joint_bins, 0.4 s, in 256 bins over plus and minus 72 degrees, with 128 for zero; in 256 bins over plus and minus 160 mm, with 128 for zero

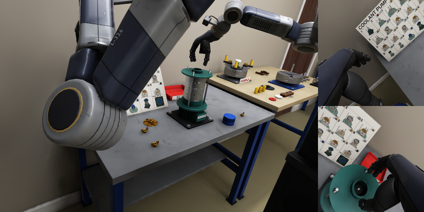R joints 45 64 -84 104 40 -75 47, 521 -129 294, 0 0 -100, 99 16 0, 59, tips 15 10 125, 24 84 126, 6 84 126, -10 40 66, -22 39 59. L joints 92 41 -67 127 47 -94 8, 383 329 336, 0 0 -100, -100 0 0, 96, tips 15 12 123, 21 -106 124, 4 -106 125, -13 -107 122, -28 -104 102. Torso joints 709. Base. Camera -222 424 491, 80 -40 -43, -41 -91 8

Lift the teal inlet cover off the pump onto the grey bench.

129 122 122 125 121 134 127 156 128 128 128 128 128 128 128 128 128 128 128 128 128 128 128 128 128 128 128 128 128 128 255 128 128 128 128 128 128 128 128 128 128 128 128 128 128 128 128 128 128 128
